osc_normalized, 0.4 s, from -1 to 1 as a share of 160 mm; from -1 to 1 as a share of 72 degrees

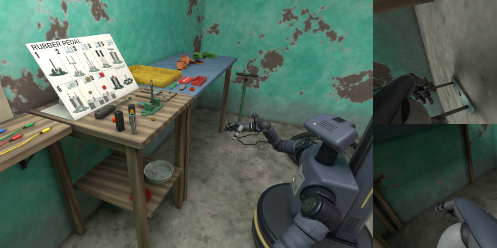R 512 -286 489, 65 50 -57, 64 -76 7, 96, tips 15 -12 123, 21 106 124, 4 106 125, -13 107 122, -28 104 102. L 604 572 64, -4 90 -44, -100 -5 0, 39, tips 16 -28 123, 21 -93 127, 4 -70 125, -12 -80 122, -27 -82 109. Base. Camera 355 925 1190, 31 -82 -48, -93 -36 3

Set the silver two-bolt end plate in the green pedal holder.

[0.000, 0.000, 0.000, 0.000, 0.000, 0.000, -1.00, 0.000, 0.000, 0.000, 0.000, 0.000, 0.000, 0.000, 0.000, 0.000, 0.000, 0.000, 0.000, 0.000, 0.000, 0.000, 0.002, -0.002, 0.210, 0.000, 0.000, 0.000, 0.55, 0.004, -0.013, -0.005, 0.002, 0.016, -0.006, -0.001, 0.006, 0.000, 0.000, 0.000, 0.000, 0.000, 0.013, 0.000, 0.000, 0.000, 0.000]
